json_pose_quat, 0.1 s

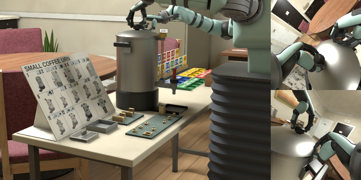R 557 -87 339, 21 58 -79, 79 38 49, 0, tips 14 34 89, 16 42 91, 6 38 53. L 544 -3 376, 0 0 -100, -100 -1 0, 40, tips 12 -13 104, 20 -65 105, 6 -66 105. Base. Camera -330 1700 548, 45 -86 -24, -89 -46 0
{"right": {"position": [0.557, -0.087, 0.339], "rotation": [0.049, -0.455, -0.829, -0.321], "gripper": 0.000, "thumb": [0.014, 0.034, 0.089], "index": [0.016, 0.042, 0.091], "middle": [0.006, 0.038, 0.053]}, "left": {"position": [0.544, -0.003, 0.376], "rotation": [0.003, 0.711, -0.704, -0.001], "gripper": 0.040, "thumb": [0.012, -0.013, 0.104], "index": [0.020, -0.065, 0.105], "middle": [0.006, -0.066, 0.105]}, "base": [0.000, 0.000, 0.000]}

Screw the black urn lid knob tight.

{"right": {"position": [0.558, -0.085, 0.335], "rotation": [0.048, -0.455, -0.829, -0.320], "thumb": [0.017, 0.045, 0.084], "index": [0.018, 0.032, 0.084], "middle": [0.005, 0.038, 0.053]}, "left": {"position": [0.545, -0.003, 0.376], "rotation": [0.001, 0.855, -0.518, -0.002], "gripper": 0.032, "thumb": [0.012, -0.018, 0.104], "index": [0.020, -0.061, 0.105], "middle": [0.006, -0.061, 0.105]}}
